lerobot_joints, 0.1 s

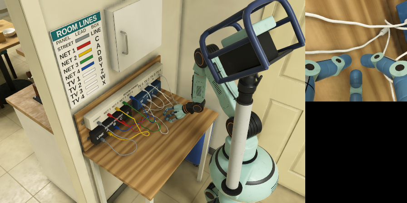R joints 27 45 130 -44 -53 65, 477 -112 49, 74 21 -64, 52 -78 35, 15, tips 0 -16 146, 14 8 147, -14 8 146. Torso joints 300. Base. Camera -186 913 1200, 46 -61 -64, -80 -60 -1
{"j1.pos": 27.0, "j2.pos": 45.4, "j3.pos": 129.9, "j4.pos": -43.6, "j5.pos": -52.7, "j6.pos": 65.1, "grip.pos": 11, "thumb_x.pos": 0.0, "thumb_y.pos": -15.8, "thumb_z.pos": 146.3, "index_x.pos": 13.6, "index_y.pos": 7.9, "index_z.pos": 146.8, "middle_x.pos": -13.7, "middle_y.pos": 7.7, "middle_z.pos": 146.4, "t1.pos": 300.3, "forward.pos": 0.0, "left.pos": 0.0, "turn_left.pos": 0.0}

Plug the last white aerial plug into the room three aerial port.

{"j1.pos": 26.3, "j2.pos": 46.7, "j3.pos": 125.4, "j4.pos": -49.4, "j5.pos": -50.1, "j6.pos": 68.2, "grip.pos": 11, "thumb_x.pos": 0.0, "thumb_y.pos": -16.3, "thumb_z.pos": 147.0, "index_x.pos": 13.3, "index_y.pos": 8.3, "index_z.pos": 147.0, "middle_x.pos": -13.4, "middle_y.pos": 7.4, "middle_z.pos": 146.7, "t1.pos": 300.3, "forward.pos": 0.0, "left.pos": 0.0, "turn_left.pos": 0.0}
